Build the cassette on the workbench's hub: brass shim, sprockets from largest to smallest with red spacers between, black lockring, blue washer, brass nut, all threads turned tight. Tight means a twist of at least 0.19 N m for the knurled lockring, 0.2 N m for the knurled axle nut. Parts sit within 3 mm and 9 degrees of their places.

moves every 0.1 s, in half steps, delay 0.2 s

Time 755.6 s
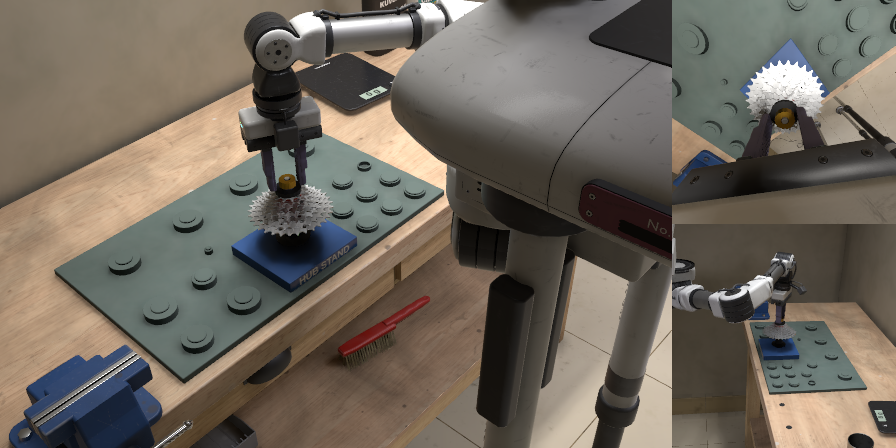C538 R472672500500600500593500537035e559627519

hold
R500500500500500500473
hold
R500500500
hold
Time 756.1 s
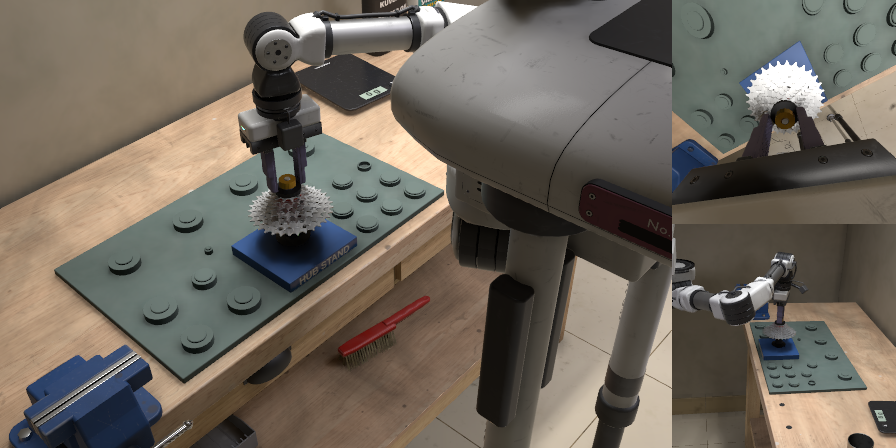C538 R472673500500600500589500546035e558628520

hold
hold
R497500499500502500500
R497500499500508500500e499490498
R497500499500516500500
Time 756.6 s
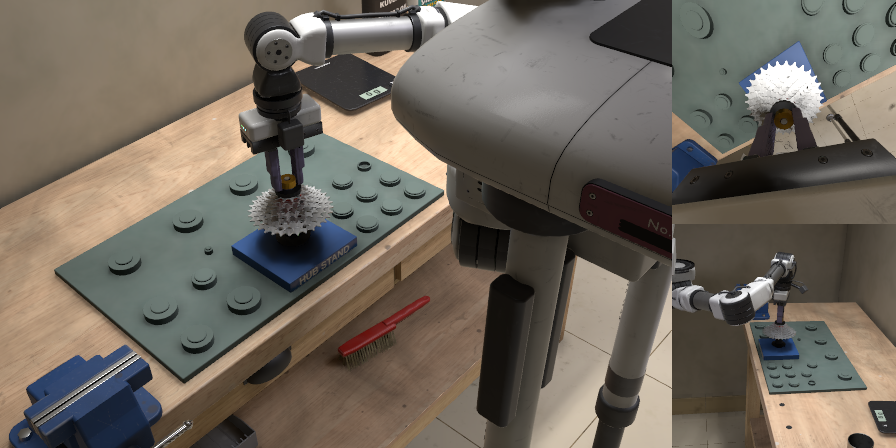C538 R472673500500600500589500546025e559628520

R497500499501518502500
R497500499501514502500
hold
R499500498498504501500
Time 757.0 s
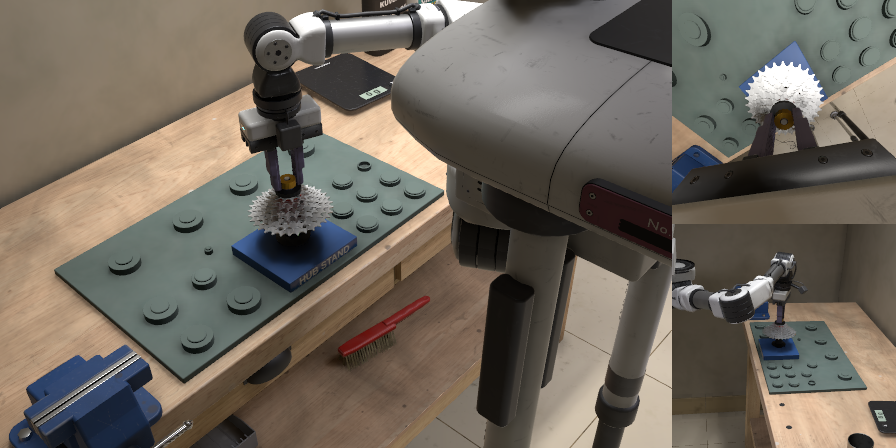C538 R472673500500600501592500538025e559626519

hold
hold
R499500498498510501500
R499500498498518501500
R497500499500518500500
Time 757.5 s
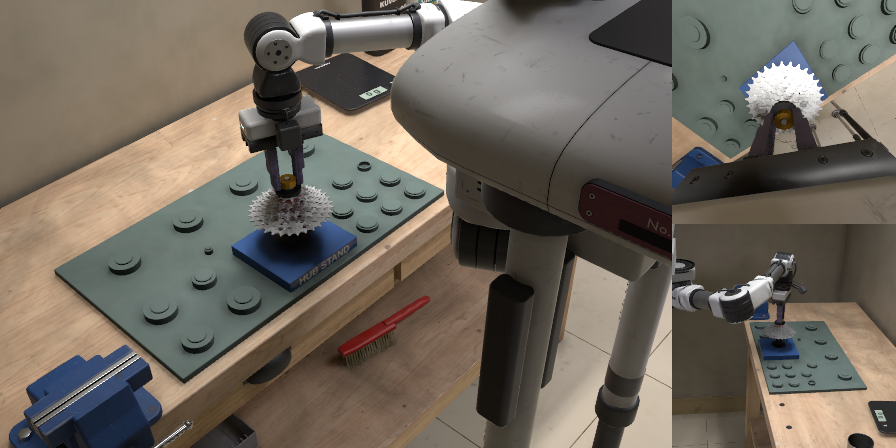C538 R472673500500600501593500537025e559626519

R497500499500512500500
hold
hold
R497500499501502502510
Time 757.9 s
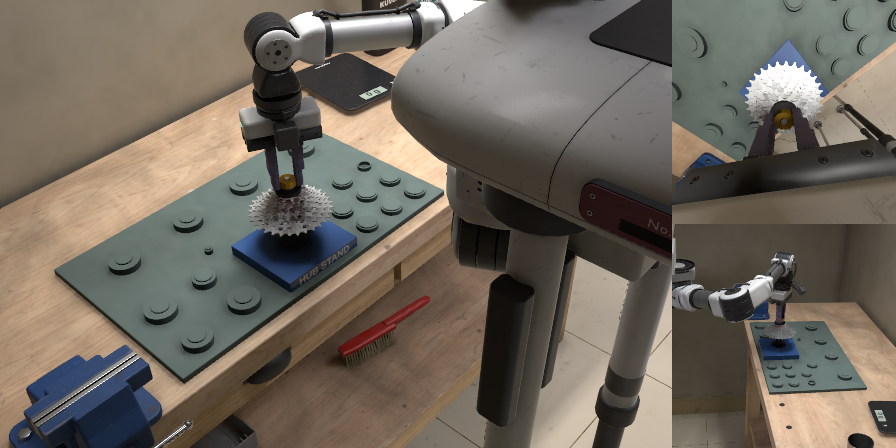C538 R472673500501600500596499527025e559625519

hold
hold
R499500498498500501500
R502496499
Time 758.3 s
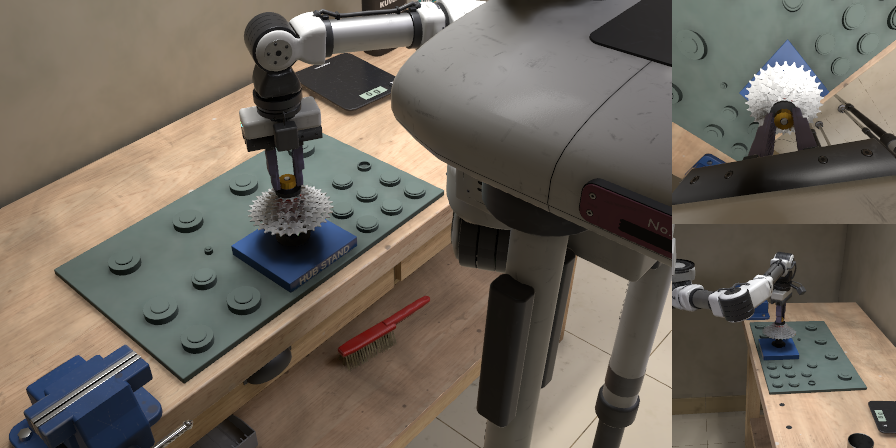C538 R472673500500600501597500526029e559625519

R503478501
R508458503
R530438509e529470486
R552428515500500500540
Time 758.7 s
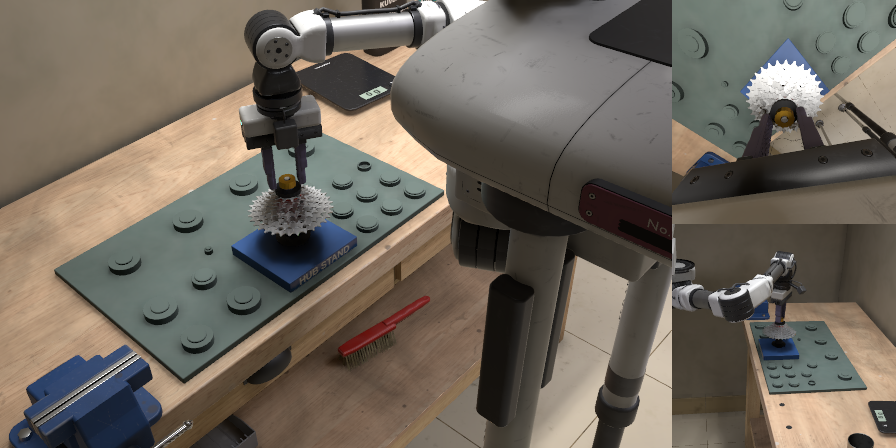C538 R472669500500600500596500526035e560624519

R557432517500500500540
R549448514500500500540e548470474
R534466510499500498540e537462474
R519480505499500498540e522468480
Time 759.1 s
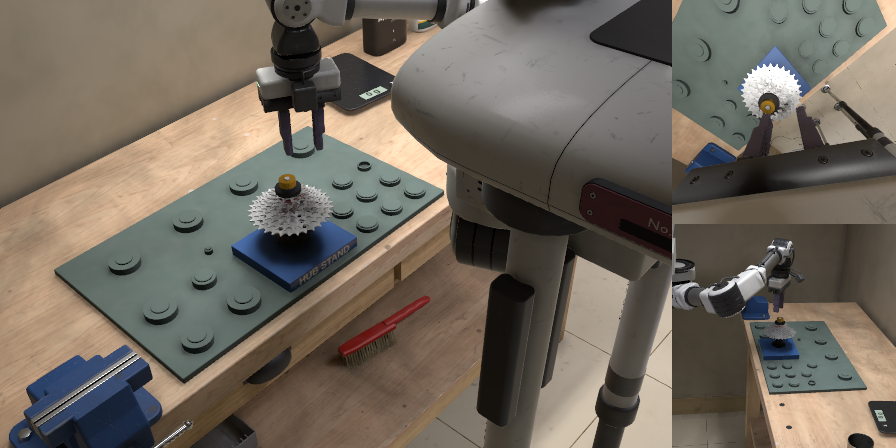C538 R481657503499600500597501526040e568620515

R510490502500500500540e511482489
R505496502502500499527
R503498501
hold
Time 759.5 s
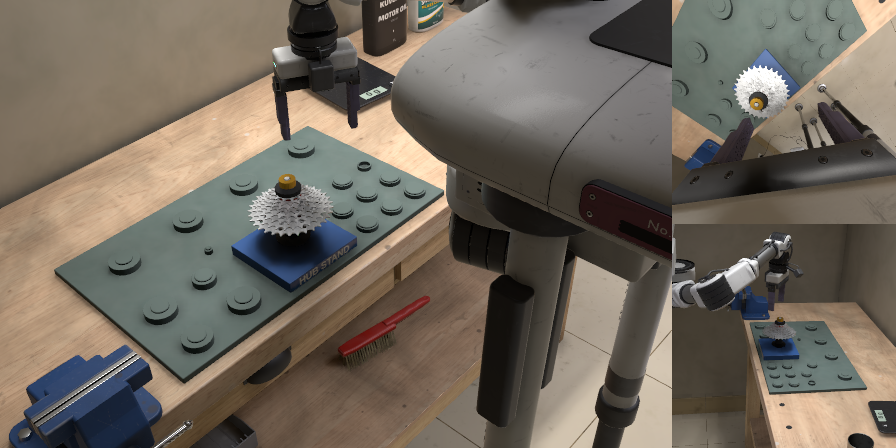C538 R486652504500600500597500526098e573614511

hold
hold
hold
hold
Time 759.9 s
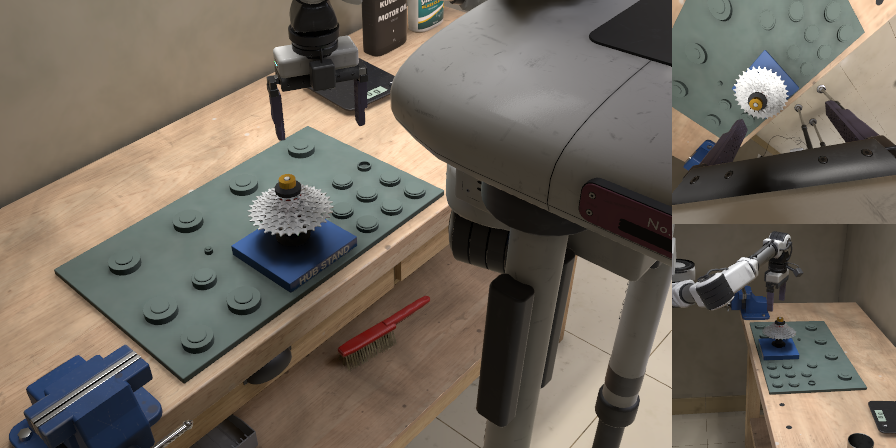C538 R486651504500600501596500526110e574613511

hold
hold
hold
hold
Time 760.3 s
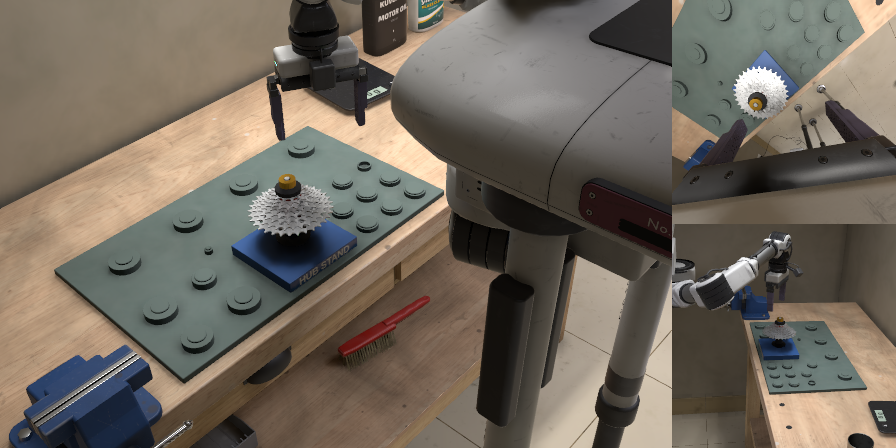C538 R486651504500600501597500526110e574613511

done
